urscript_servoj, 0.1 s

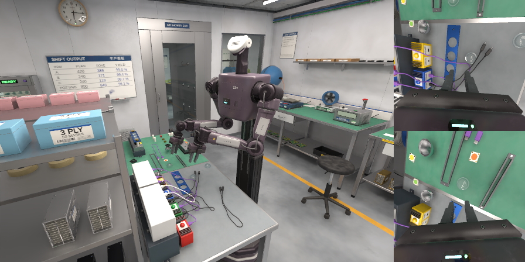R joints -20 -11 20 118 -4 -80 57, 379 -322 133, 28 -6 -96, -93 -26 -25, 25. L joints 15 2 -48 95 -69 -81 16, 370 -98 159, 25 -18 -95, -94 20 -28, 25. Torso joints 922. Base. Camera 997 784 790, -56 -74 -36, -79 61 -2
servoj([-0.3541, -0.1847, 0.3479, 2.0665, -0.0649, -1.3891, 0.9890]) # right
rq_move(197) # right
servoj([0.2685, 0.0283, -0.8336, 1.6608, -1.2002, -1.4111, 0.2713]) # left
rq_move(197) # left
set_torso([0.922])
set_base([0.000, 0.000, 0.0000])

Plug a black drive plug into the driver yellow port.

servoj([-0.3536, -0.1829, 0.3461, 2.0685, -0.0641, -1.3921, 0.9900]) # right
servoj([0.2752, 0.0247, -0.9051, 1.6458, -1.2224, -1.3751, 0.2095]) # left
set_torso([0.921])
